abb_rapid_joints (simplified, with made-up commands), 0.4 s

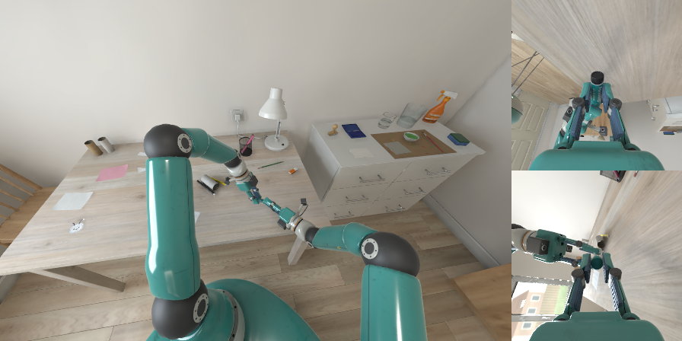R joints -21 76 95 116 59 -102, 482 249 105, 15 98 -11, 29 -15 -95, 19. L joints 26 31 105 12 42 71, 468 302 104, 10 -44 -89, 96 27 -2, 18. Torso joints 524. Camera 125 48 751, 54 41 -73, 60 -80 0
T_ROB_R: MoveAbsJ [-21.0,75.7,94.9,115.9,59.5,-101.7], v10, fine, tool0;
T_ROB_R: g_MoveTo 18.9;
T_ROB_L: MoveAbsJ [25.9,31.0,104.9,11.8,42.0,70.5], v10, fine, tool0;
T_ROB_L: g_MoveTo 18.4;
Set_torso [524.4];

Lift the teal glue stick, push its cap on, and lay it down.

T_ROB_R: MoveAbsJ [-20.0,74.9,95.5,114.3,59.5,-101.2], v20, fine, tool0;
T_ROB_R: g_MoveTo 0.1;
T_ROB_L: MoveAbsJ [25.7,31.1,105.0,13.0,42.2,69.9], v20, fine, tool0;
T_ROB_L: g_MoveTo 0.0;
